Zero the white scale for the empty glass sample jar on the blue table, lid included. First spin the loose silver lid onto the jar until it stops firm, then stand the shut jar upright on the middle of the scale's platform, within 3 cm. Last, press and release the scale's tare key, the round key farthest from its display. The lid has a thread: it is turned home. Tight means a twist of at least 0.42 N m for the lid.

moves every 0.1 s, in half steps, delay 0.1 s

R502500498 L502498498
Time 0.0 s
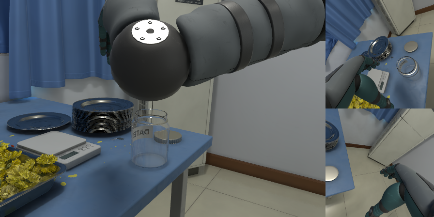C514 R556512461500600500472500596096t515488623i521606624m504606625r487607622l472604602e630478440 L485515399500600500528500404096t515512623i521394624m504394625r487393622l472396602e501506324

R504502498500500504500 L504508500500498500500
R506504499497500508500 L506522503500496500500
R508510499494498515500 L507544509500490500500
R508516499491498525500 L508566515500484502500
R510520501490498533500 L515574526500480502500
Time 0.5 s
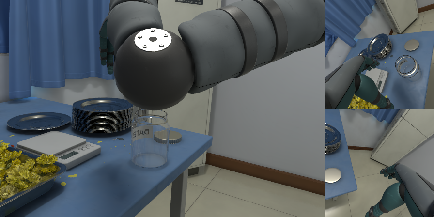C514 R556514460494600497471501596096t515488623i521606624m504606625r487607622l472604602e633480441 L485521400500600500532500405096t515512623i521394624m504394625r487393622l472396602e502508323

R512522501488498537500 L522568539500478500500
R512522499488498537500 L528544558502480500500
R510524499488496535500 L535520577502480500500
R510522501490496531500 L535504577502482500500
R510518501491498525500 L527496562500486502500
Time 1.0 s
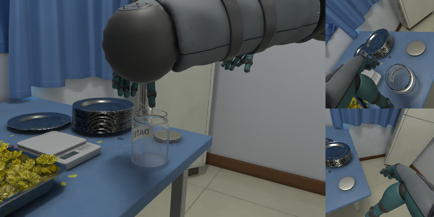C514 R557520461460590485468502595096t515488623i521606624m504606625r487607622l472604602e649493442 L492536416500600499551500414096t515512623i521394624m504394625r487393622l472396602e498502327

R508514499493500523500 L522490553500486500500e481352574
R506514497493500523500 L524490555502486500500e498376586
R508520499491498527500 L536492573502486500500e511398610
R510524501488496533500 L542490589502482500500e527416632
R512528501488496535500 L547490598502480498500
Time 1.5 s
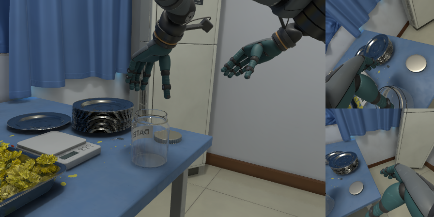C514 R558525460439576477466501594096t515488623i521606624m504606625r487607622l472604602e660503439 L499535434499600499562500421096t515512623i521394624m504394625r487393622l472396602e494468350

R510526499488498537500 L545492596502482500500
R506524497488498535500 L540500585502484500500
R506522497490498531500 L536512573502484500500e541508593
R504516498493498523500 L526532551502488500500e530524570
R504510498496498514500 L515548528
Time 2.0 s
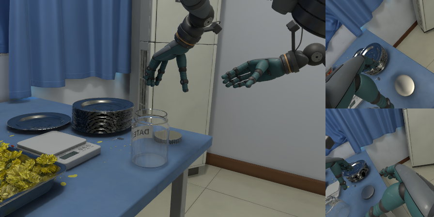C514 R559530460421553469464500593096t515488623i521606624m504606625r487607622l472604602e670515432 L509535457500600499573500432096t515512623i521394624m504394625r487393622l472396602e506459381

R502504498497500506500 L505544511502498500500
L500532500
L500516498500500500500
hold
hold
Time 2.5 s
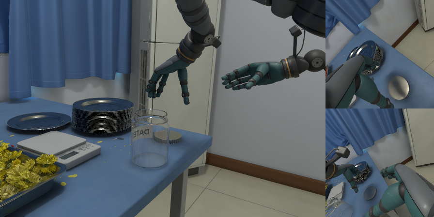C514 R559531461418547468464500593096t515488623i521606624m504606625r487607622l472604602e671517430 L511545461500600500575500434096t515512623i521394624m504394625r487393622l472396602e508464388

hold
hold
R500498496 L502498496
R503498494 L503498494
hold
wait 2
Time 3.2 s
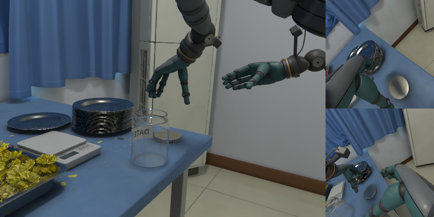C514 R560531460418547468464500593096t515488623i521606624m504606625r487607622l472604602e671517430 L511545461500600500575500434096t515512623i521394624m504394625r487393622l472396602e508464388

R500500498
R500510498e496512500 L500508498e502514504
R500526498e496528500 L500524498e502530504
R502540498e498538500 L502540498e501542506
R502548498e498542500 L502550498e503548508
R502546498e498542500 L502546498e503546506
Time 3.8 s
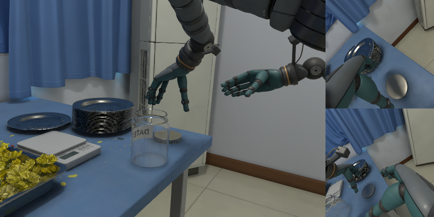C514 R559537460418547468463500593096t515488623i521606624m504606625r487607622l472604602e671522430 L511550461500600499575500434096t515512623i521394624m504394625r487393622l472396602e508469388

R500540496e498540502 L502540498e502544504
R500536496e498538502 L502536498e502542504
R502536498e498538502 L500536498e502540504
R502532498e498536504 L500530498e502538502
R500520498e497526506 L502518498e502528500
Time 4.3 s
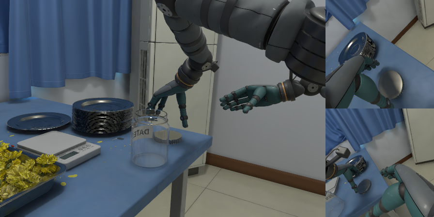C514 R560550460418547468464500593096t515488623i521606624m504606625r487607622l472604602e671534430 L511564461500600500575500434096t515512623i521394624m504394625r487393622l472396602e508481389

L502504498
hold
hold
R502500498
hold
L502502498500504500500
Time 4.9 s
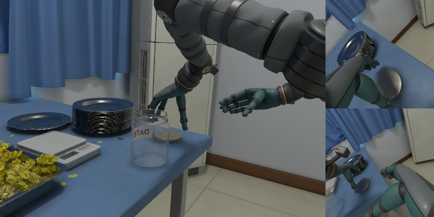C514 R560551460418547468464500593096t515488623i521606624m504606625r487607622l472604602e671537430 L511565461500600500575500434096t515512623i521394624m504394625r487393622l472396602e508484388

L502504498500512500500
L500512496500518500500
L500522498502522500500
L502532498502520500500
L502540498500510500500e510508517
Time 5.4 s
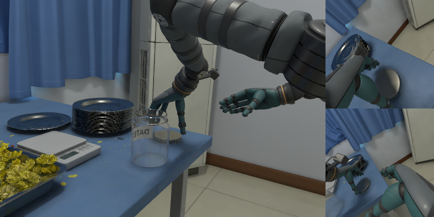C514 R560551460418547468464500593096t515488623i521606624m504606625r487607622l472604602e671537430 L511569461500600500565500424096t515512623i521394624m504394625r487393622l472396602e506486387

L500536498e521496527
L500522498e520496522
L502512498e513498514
hold
L502502498500502500500
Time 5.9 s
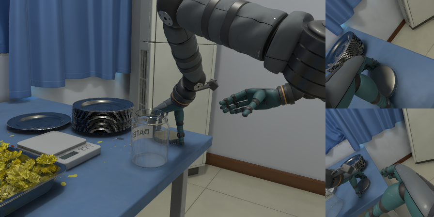C514 R560551460418547468464500593096t515488623i521606624m504606625r487607622l472604602e671537430 L511576461500600500563500422096t515512623i521394624m504394625r487393622l472396602e509486390

hold
hold
Lt500495501i500505501m500506500r500506500l500504502
Lt500489501i500511501m500511500r500511500l500508504
Lt500489501i500512501m500513500r500512500l500508504
L502502496t500494500i500510500m500513500r500510500
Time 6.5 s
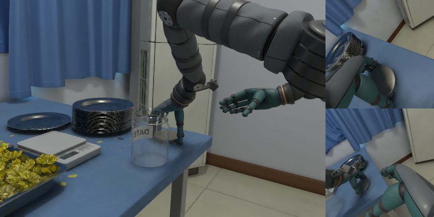C514 R560551460418547468464500593096t515488623i521606624m504606625r487607622l472604602e671537430 L511576461500600500562500422094t515507624i521400625m504397625r488399622l472399604e509486391

Lt499500500i500499500m500506501r500505500l501505502
Lt500498500i500501500m500501500r500504500l501504502
L500494496498496500500t500481502i500507501m500503501r500503500l500504502
L500482496498490500500t502466499i499517500m500507500
L501460494500482500500t502456496i499522500m500512500e499488494
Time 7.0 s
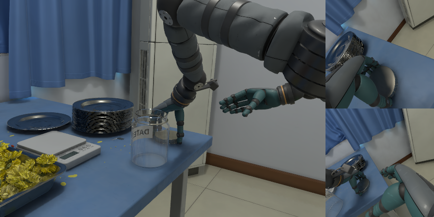C514 R559551460418547468464500593096t515488623i521606624m504606625r487607622l472604602e671537430 L511575460500600500564500423081t515500625i521405625m504405625r488410622l472408608e510485391

L499442488500474500500t502459495i499524500m501513499e495484487
L494432479500464500500m501514499r500506500
R500500496 L491426471500458500500
R489502491500498502500 L492422467500454500500i499525500e504472484
R474506481500496502500 L490420463498450500500e500480484
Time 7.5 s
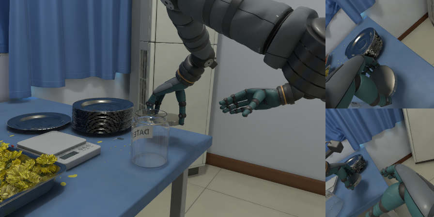C514 R559551460418547468463500593096t515488623i521606624m504606625r487607622l472604602e671537430 L510558456500600500585500447079t515498625i521405625m503405625r487411622l472409609e510478387

R453514468498494504500 L489424460498450500500
R433518454497490506500 L487428456500450500500
R422520447497488508500 L484442448500450500500
R416520444497488508500 L481460437500450500500
R414524444497488508500 L477480425500448500500
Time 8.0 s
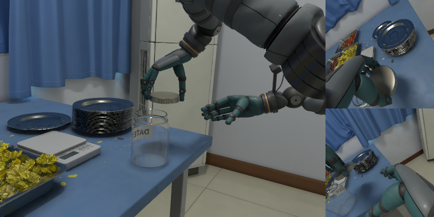C514 R542556449419542459455500589096t515488623i521606624m504606625r487607622l472604602e659543430 L506540443500600500600500492079t515498625i521405625m503405625r487411622l472409609e510471381

R416524444497488508500 L474494416498450500500t501462495
R422520447495490505500 L475500419498454500500
R429518451495490505500 L480502427500458500500
R448514464497492506500 L486502448500470500500
R470506478 L492500467498482502500t501464496i499523500m501512499
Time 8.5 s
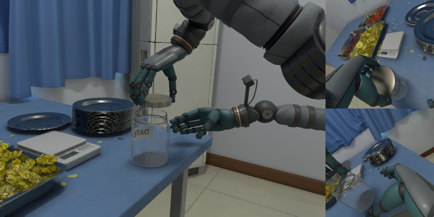C514 R520562434422535449445501584096t515488623i521606624m504606625r487607622l472604602e639547427 L499539423501600501594499534079t515499625i521405625m503405625r487411622l472409609e506470370

R487502490 L498498484498492502500t500466497i499522500m501512500
R498500496500500500500 Lt500467498i499521501
R502498498 Lt500468498i500520501m501511500
Lt500469498r501504500
R500498498 Lt501464496i499522500m501511499
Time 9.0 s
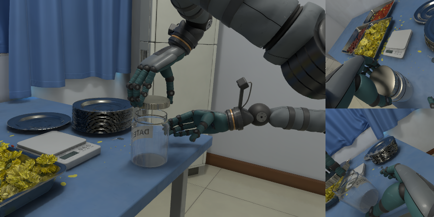C514 R517562433422534448445500583096t515488623i521606624m504606625r487607622l472604602e634548426 L498539420500600500592500539079t515499625i521406625m504405625r487411622l472409609e505470368

R491498489 Lt501462496m501512499
R476498479
R457500469
R444498459e442496479
R445498457e443486485 Lt501463497
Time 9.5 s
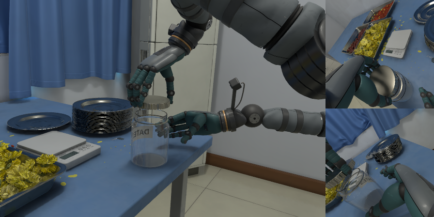C514 R510562428422534448445501583096t515488623i521606624m504606625r487607622l472604602e629549423 L498539420500600500592500539079t515499624i521406625m504405625r488411622l472409609e505470369

R452496464e449484486
R467498476e463488490
R482498484502500500500e477490493
R493498491
R500498496
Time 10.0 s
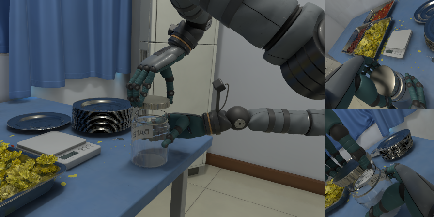C514 R499562421422535448445500583096t515488623i521606624m504606625r487607622l472604602e617546419 L498539420500600500592500539079t515499625i521406625m504406625r488411622l472409609e505470369

hold
Lt502462496
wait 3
R504498498
hold
hold
R502498498
Lt502463497
Rt500505501i500495501m500494500r500495500l500496502
Rt500511501i500489501m500489500r500489500l500492504
R500498496t500508501i500488501m500488500r500488500l500492504
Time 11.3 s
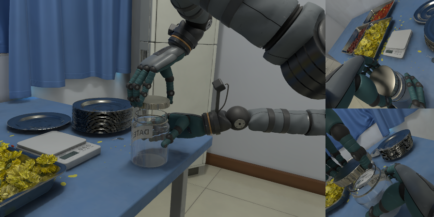C514 R499562421422535448445500583096t515490624i521603625m504603625r488604622l472602603e617546419 L498539420500600500592500539079t515499625i521406625m504406625r488411622l472409609e505470369

Rt500503501i500499500m500501500r500494500l500496502
R502498498t500516503i500495502m500500501
Rt501534503i500488503m500497501r500497500
Rt502545500i499479503m500490501r500495501
Rt502541499i499477503m500490500
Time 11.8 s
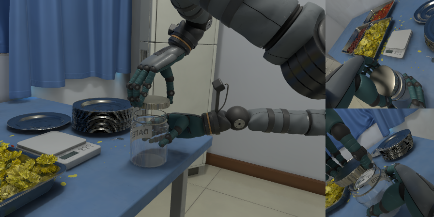C514 R499562420422535448445500583089t515496625i521600625m504599626r487598621l472596606e617546419 L498539420500600500592500539079t515499625i521406625m504406625r488412622l472409609e505470369

Ri499475502r500493501
Rm500489499
Rm500489500
Rt501540498i500477502r501494501 L498504498502498496500
L492512497505498491500
L488516497507500489500
L492516497505500491500
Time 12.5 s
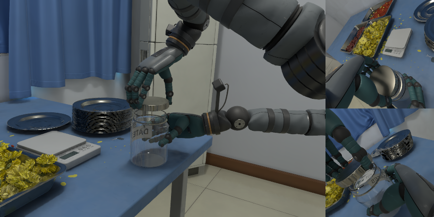C514 R499562421422535448445500583087t515497625i521599625m504599626r487598622l472596606e617546419 L497540420504600501592496540079t515499625i521406625m504406625r488412622l472409609e503471367

L498512498503500492500
L500510498
L504506500
L508502501
L510500501
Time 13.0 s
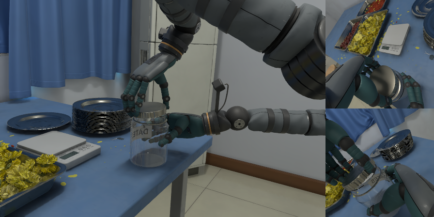C514 R499562421422535448445500583087t515497625i521599625m504599626r488598622l472596606e617546419 L496544420510599504591490540079t515499625i521406625m504406625r488412622l472409609e501474365

L508502501500500502500
L506504501499500506500
L504504500497502510500
L504504500495502511500t503462496i499523500r500504500
L504502498495500511500
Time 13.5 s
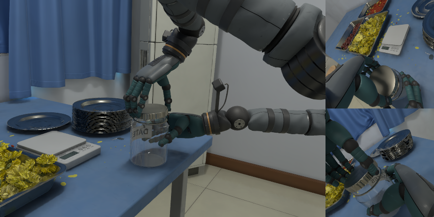C514 R499562421422535448445500583087t515497625i521599625m504599626r488598622l472596606e617546419 L497545420506600503592494539079t515499625i521406625m504406625r488412622l472409609e503473368

L504500498
Lt502462496r500503500
hold
hold
L500502498500500502500
L500504498t501463496i499522500
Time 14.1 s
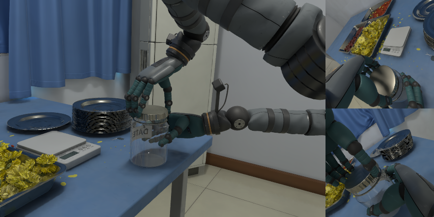C514 R499562421422535448445500583087t515497625i521599625m504599626r488598622l472596606e617546419 L497545420501600500592499540079t516499625i521406625m504406625r488412622l472409609e504472370

L502504500
Rt499539499i500476502 L500502500
L502502500500512500500
L502502498500530500500t502464497m501511500r500502500
L500502498502556500500
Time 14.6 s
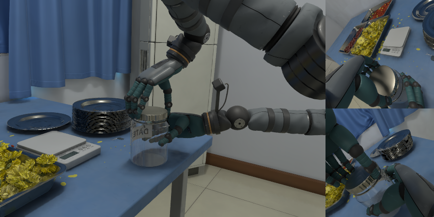C514 R499562421422535448445500583087t516497625i521599625m504599626r488598622l472596606e617546419 L497546420499600500593501536079t515499624i521406625m504406625r487412622l472409609e504472370

L500502498502578498500t502465497i499521500
L502502498500588498500
L502502498500592500500
L502502498500592500500
L502502496500590500500
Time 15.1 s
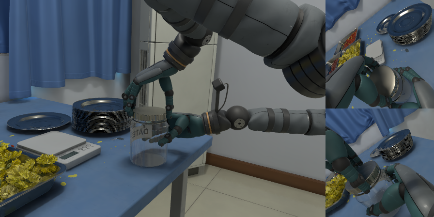C514 R499562421422535448445500583087t516497625i521599625m504599626r488598622l472596606e617546419 L497546420500600500595500468079t516500625i521406625m503406625r487412622l472409609e497479351

Rt497539498 L502502498500584500500
L504502498500580500500t499464497i500521500r501500500e496654447
L504502498500580500500
L502502498500584500500
L502502498500588500500t499465497m501510499r500502500
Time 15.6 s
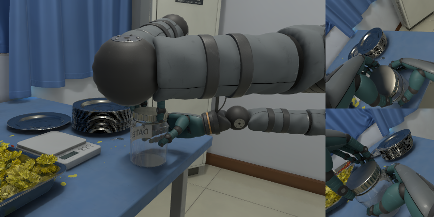C514 R499562420422535448445500583087t516497625i521599625m504599626r488598622l472596606e617546419 L497546420500600501545500411079t516500625i521406625m504406625r488412622l472409609e494513333

L502502496500590500500
L502500498500580500500
L502500498500564500500
L502502498500554500500
L503502494500550500500t499466497i499520500e492394513
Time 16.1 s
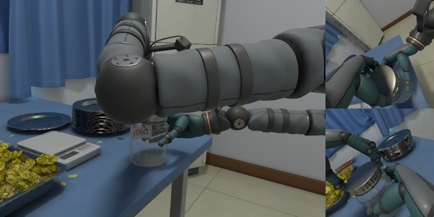C514 R499562421422535448445500583087t515497625i521599625m504599626r488598622l472596606e617546419 L497546420501600501472501404079t516499625i522406625m504406625r488412622l472409609e494515334

L499500494500550502500e497380524
L498500496500548502500
L504500500500534500500t499468498
L502500498500516500500t498469498
Li499520501m500510500
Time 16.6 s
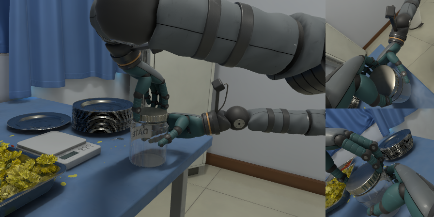C514 R499562420422535448445500583087t515497625i521599625m504599626r488598622l472596606e617546419 L497547420501600501435501424079t516499625i522406625m504405625r488412621l472409609e493493340

hold
Lt498474499i499517501m500508500
L502500498498498502500t499489501i500507501m500504500r500501500
R504498498 L502500498498496502500t500501500i500500499m501500500r500499500
L504500498500490502500t500501500i500499500m500499500l500499500
L506500499500482502500t500501500i500498500m500498500r500498500l500498499
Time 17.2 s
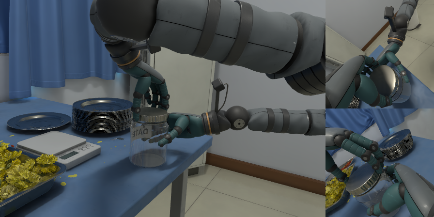C514 R499562420422535448445500583087t515497625i521599625m504599626r488598622l472596606e617546419 L497547420501600500434501425080t516500625i522405625m504405625r488412621l472409609e493492340

L506498497498464500500t500501500i500498500m500497500r500497500l500497499e497556475
Rt500538499m501489500r500494501 L506500497498444500500t500504500i500496500m500495500r500494500l500494498
L504500498500428500500t500509499i499495500m500491500r500488500l500490496
L504496500500418502500t500510498i499495500m500492500r500485500
L500498500500412502500t500506498i499495499l500492496
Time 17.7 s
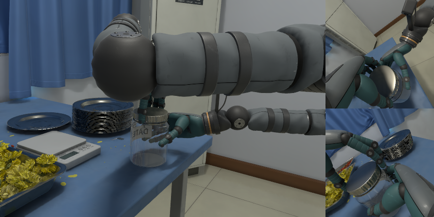C514 R499562421422535448445500583087t514497625i521599625m504599626r488598622l472596606e617546419 L497547420501600500463500407089t515505624i522401625m504401625r487407622l472406607e494513334

L500498500500412500500t500502499l500495497
L500498500500414500500
L500498500500416500500
L500498498502420500500
Rt502538499m499489500 L500498498500422500500e500364548
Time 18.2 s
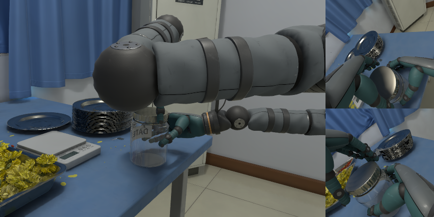C514 R499562421422535448445500583087t514497625i521599625m505599626r488598622l472596606e617546419 L497547421500600500542500409096t515512623i521395624m504394625r487393622l473398604e494509334

L500500498500416500500l499497498
L502500500500410500500
L502496500502416500500
L502496500502430500500
L502498500502454500500
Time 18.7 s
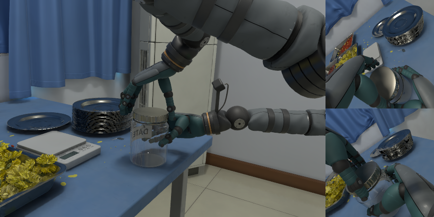C514 R499562421422535448445500583087t515497625i521599625m504599626r488598622l472596606e617546419 L497547420499600500596501473096t515512623i521394624m504394625r487393622l473399604e498478354

hold
hold
L502498496500500500500
hold
Lt500492502i500506502m500504501r500502500l499503502
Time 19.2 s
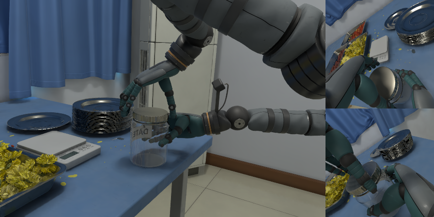C514 R499562421422535448445500583087t515497625i521599625m504599626r487598622l472596606e617546419 L497547420499600500600501494096t515512623i521394624m504394625r487393622l473399604e500475360

L504498498500500500500t500488502i500512502m500509501r500508500l500505503
L506498499500498500500i500514501m500513500r500512500
Lm500512500r500512500l500504502
Lt500492501i500499500m500499500r500504500l500499500
Lt501476501i500506502m500499500
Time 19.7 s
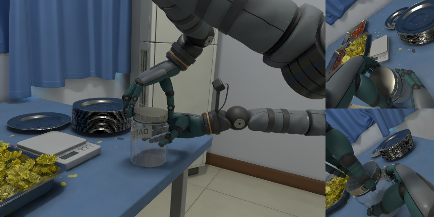C514 R499562421422535448445500583087t515497625i521599625m504599626r487598622l472596606e617546419 L497547420499600500600501495083t515503624i521406625m504406625r487406622l473406607e500475360

Lt502461499i499515503m500504501
L502500498500514500500t502461497i499520502m500508500
L500500498500532500500t502462496i499524501m500512500r500501500l499500500
L498500496500556500500i500525500r500502500l499501500
L500500496500576500500
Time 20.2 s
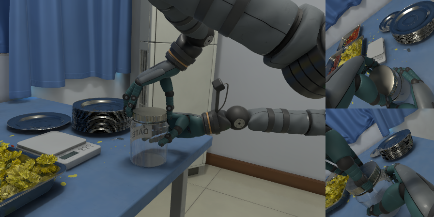C514 R499562421422535448445500583087t516497625i521599625m504599626r487598622l472596606e617546419 L498547420500600500598500478079t516498625i520404626m504403626r487405622l473406607e499476357

L500500496500582500500t501462495i500523500e472594410
L500500496502580502500
L502500498502580502500
L502500500500578502500e504638462
L500500498500578500500e513604477
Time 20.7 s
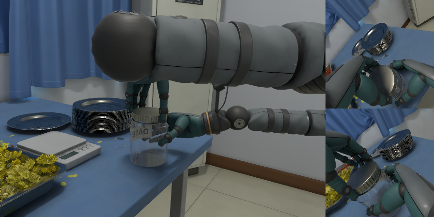C514 R499562421422535448445500584087t516497625i521599625m504599626r487598622l472596606e617546419 L498547420500600500556500417079t517498625i521404626m504403626r487407622l473409609e493504335

L500500496500582500500
L500500496502580500500
Rt499537499i500476502m501490500 L500500498502570500500t499463496i500524501
L498500498500558500500
L498500498500548502500
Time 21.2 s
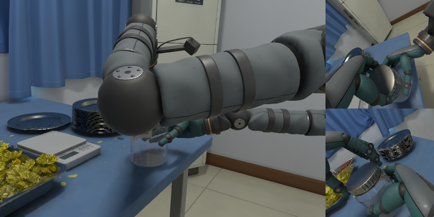C514 R499562421422535448445500584087t516497625i521599625m504599626r487598622l472596606e617546419 L497547419501600500490501401079t517497625i521404626m504403626r487407622l473409609e495519333

L500500498500542500500t497463496m501511500
L502500498500540500500
L502500496500540500500t494463495
L501500494500540500500e496398516
Rt498537499 L501498494500538500500t492463495i501525501
